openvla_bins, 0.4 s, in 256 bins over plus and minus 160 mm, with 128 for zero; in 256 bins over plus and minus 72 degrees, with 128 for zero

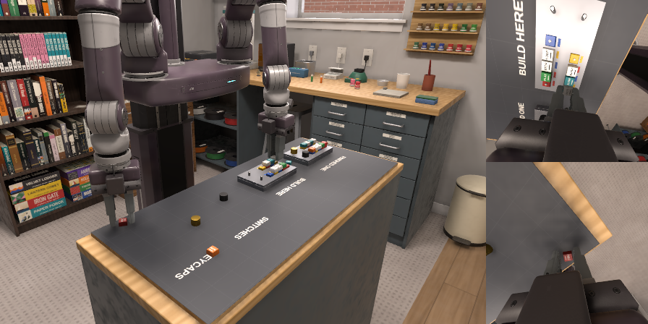R -261 119 748, -1 92 39, -96 11 -27, 27. L 96 -23 1018, 3 91 42, -76 -25 60, 17. Base. Camera 1283, 1 -92 -40

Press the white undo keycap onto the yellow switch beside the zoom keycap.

128 131 129 128 128 128 73 128 132 129 128 128 128 0 128 128 128
